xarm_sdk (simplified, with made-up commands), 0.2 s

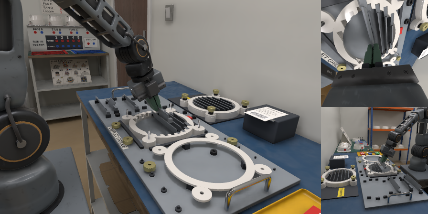R 432 109 889, 40 1 -92, 92 -1 40, 2. Base. Camera 132 -475 1129, 45 82 -35, 88 -47 3
arm.set_servo_cartesian([431.6, 109.3, 889.2, 156.5, -0.5, 89.8])
arm.set_gripper_position(14)
base.move(0.0, 0.0, 0.0)

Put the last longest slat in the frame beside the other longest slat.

arm.set_servo_cartesian([434.2, 99.1, 873.0, 156.3, -0.1, 89.7])
arm.set_gripper_position(0)
base.move(0.2, 0.0, 0.0)
